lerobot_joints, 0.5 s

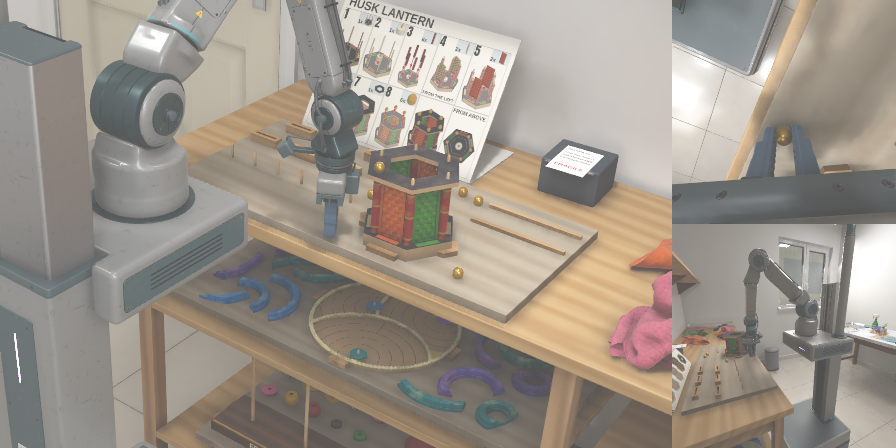R joints -2 45 -28 133 74 21 -31, 385 -139 33, 0 0 -100, 87 49 0, 16. Torso joints 586. Base. Camera -1044 -1118 1027, 72 49 -50, 58 -81 5
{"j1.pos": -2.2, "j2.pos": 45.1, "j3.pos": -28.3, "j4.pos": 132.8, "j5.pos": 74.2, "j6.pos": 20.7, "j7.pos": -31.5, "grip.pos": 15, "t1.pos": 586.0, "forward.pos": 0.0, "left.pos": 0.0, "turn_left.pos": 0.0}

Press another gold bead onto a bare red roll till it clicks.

{"j1.pos": -7.1, "j2.pos": 41.2, "j3.pos": -34.4, "j4.pos": 133.8, "j5.pos": 65.9, "j6.pos": 24.3, "j7.pos": -23.7, "grip.pos": 0, "t1.pos": 586.0, "forward.pos": 0.2, "left.pos": 0.0, "turn_left.pos": 0.0}
